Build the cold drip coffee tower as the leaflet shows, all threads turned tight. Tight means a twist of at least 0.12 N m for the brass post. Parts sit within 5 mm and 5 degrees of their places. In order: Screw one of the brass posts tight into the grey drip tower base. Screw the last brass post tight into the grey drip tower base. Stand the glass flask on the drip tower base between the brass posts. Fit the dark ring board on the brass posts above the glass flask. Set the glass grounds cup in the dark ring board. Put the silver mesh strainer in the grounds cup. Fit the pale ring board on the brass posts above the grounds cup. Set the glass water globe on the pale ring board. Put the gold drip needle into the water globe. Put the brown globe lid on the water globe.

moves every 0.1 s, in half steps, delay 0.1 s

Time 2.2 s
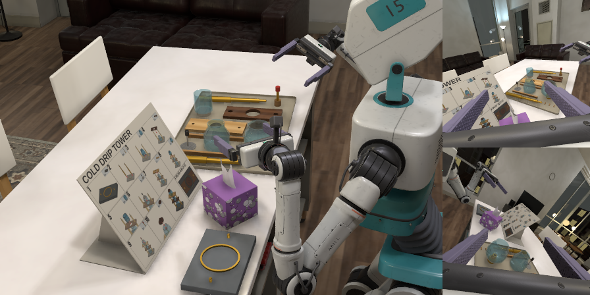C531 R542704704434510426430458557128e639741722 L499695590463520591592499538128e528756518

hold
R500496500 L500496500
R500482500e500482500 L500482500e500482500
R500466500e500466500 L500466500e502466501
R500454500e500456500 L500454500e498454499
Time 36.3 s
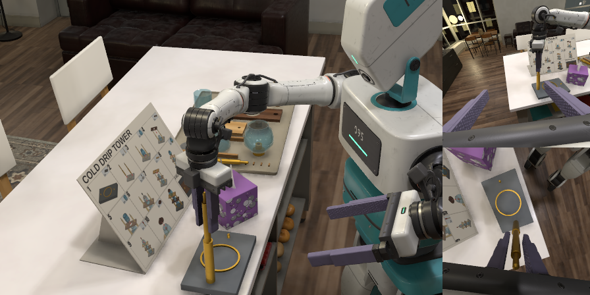C531 R478717522500600500571500430018e506668590 L532679465416542534537500593128e607723435

hold
hold
R500500500500506500500
R500500500500546500500
R500500500500588500500e499506497
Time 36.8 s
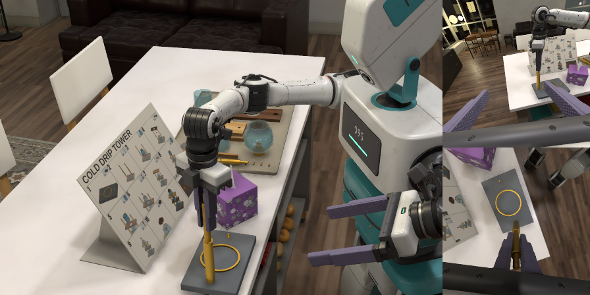C531 R478717522500600500570500429015e506668590 L532679465416542534537500593128e607723435

R500500500500604500500
R500500500500608500500
R500500500500610500500
R500500500500610500500
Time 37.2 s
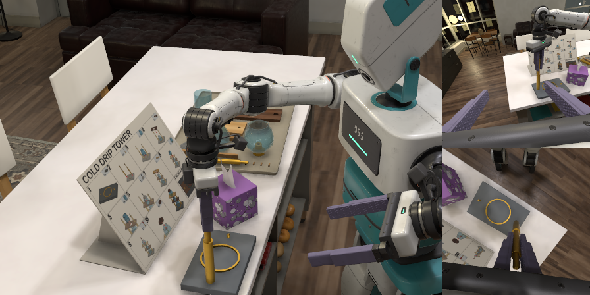C531 R478717522500600500504500400015e506669589 L532679465416542534537500593128e607723435

R499500502500610500500
R499500502500608500500
R499500502500608500500
R501500503500610500500
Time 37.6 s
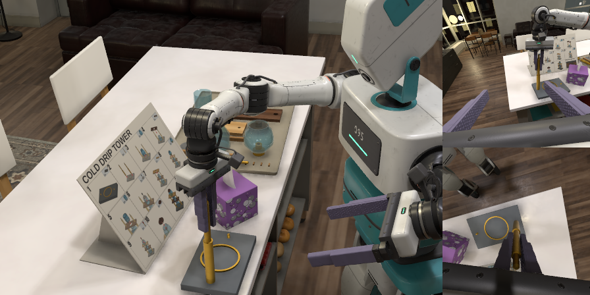C531 R477718522500600500429500430015e506668589 L532679465416542534537500593128e607724435

R501500503500610500500
R501500503500610500500
R501500503500610500500
R501500503500608500500
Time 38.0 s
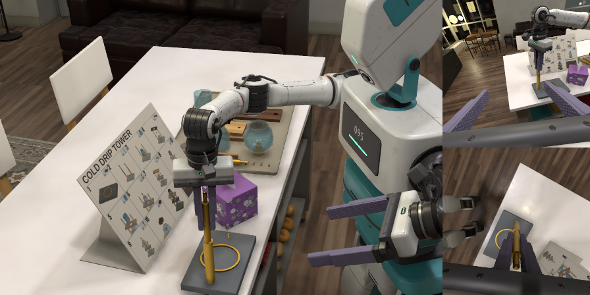C531 R477718522500600500400500506015e506668589 L532679465416542534537500593128e607724435

R501500503500608500500
R502500501500610500500e500508500
R502500501500610500500
R504500502500608500500
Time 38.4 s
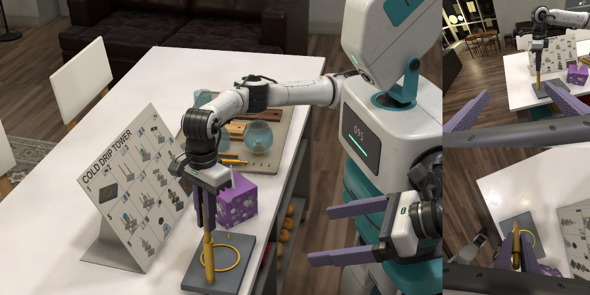C531 R477718522500600500437500578015e506669589 L532679465416542534537500593128e607724435

R504500502500608500500
R504500502500608500500
R502500501500610500500
R502500501500610500500
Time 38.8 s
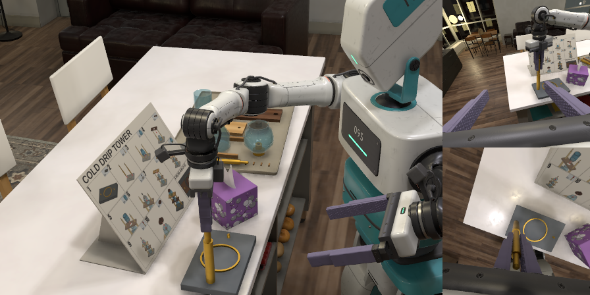C531 R477718522500600500515500599015e506669589 L532679465416542534537500593128e607723435

R502500501500608500500
R503500499500608500500
R503500499500610500500
R503500499500602500510
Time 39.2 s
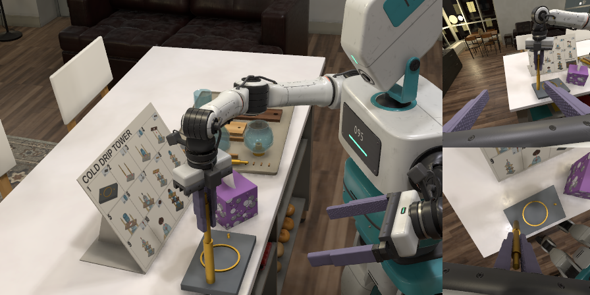C531 R477718522500600500583500556015e506669589 L532679465416542534537500593128e607723435

R503500499500562500500
R502500501500522500500
hold
R500500500500492500500
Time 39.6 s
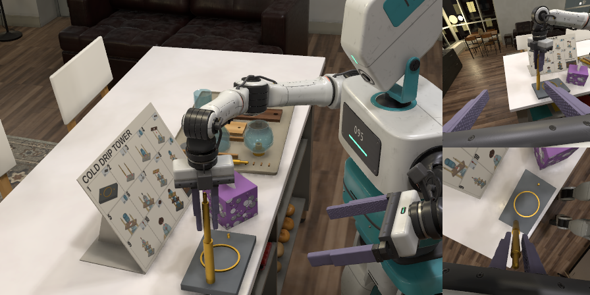C531 R478718522500600500600500510025e506669590 L532679465416542534537500593128e607723435

R498500499500452500500
R500500500500412500500
R500500500500394500500
R500500500500392500500
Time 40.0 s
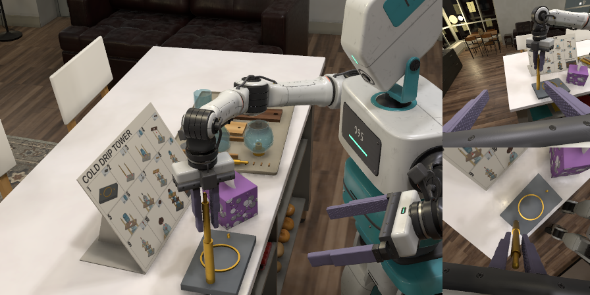C531 R478718522500600500590500543025e506669590 L532679465416542534537500593128e607723435

R500500500500392500500
R500500500500390500500
R500500500500390500500
R500500500500392500500
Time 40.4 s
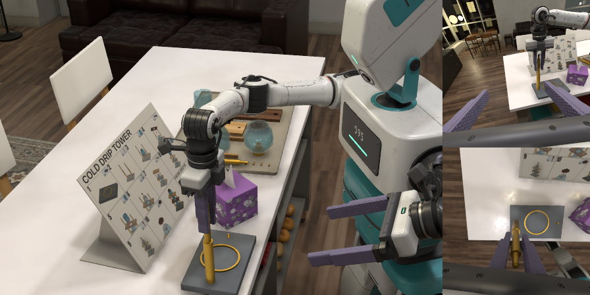C531 R478718522500600500529500596025e506668589 L532679465416542534537500593128e607723435

R500500500499392502500
R498500499500390500500
R498500499500390500500
R500500500500392500500
